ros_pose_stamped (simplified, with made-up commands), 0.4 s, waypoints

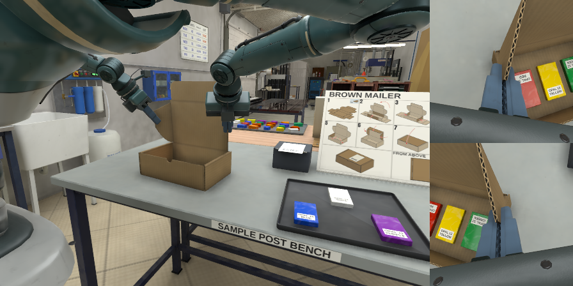R 526 -112 1026, 59 25 -77, 40 -92 2, 2. L 541 165 1025, 56 -30 -77, -49 -87 -2, 2. Base. Camera -108 -389 1157, 87 43 -25, 45 -89 0
right_pose: {position: {x: 0.5263, y: -0.1125, z: 1.0256}, orientation: {x: -0.919, y: -0.194, z: -0.336, w: 0.062}}
right_gripper: {position: 0.0020}
left_pose: {position: {x: 0.5413, y: 0.1647, z: 1.0249}, orientation: {x: 0.910, y: -0.244, z: 0.327, w: 0.076}}
left_gripper: {position: 0.0020}
base: {forward: 0.0000, left: 0.0000, turn_left: 0.000}

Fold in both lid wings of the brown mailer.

right_pose: {position: {x: 0.5146, y: -0.0954, z: 1.0176}, orientation: {x: -0.922, y: -0.057, z: -0.383, w: 0.020}}
right_gripper: {position: 0.0004}
left_pose: {position: {x: 0.5286, y: 0.1489, z: 1.0180}, orientation: {x: 0.917, y: -0.113, z: 0.380, w: 0.033}}
left_gripper: {position: 0.0003}
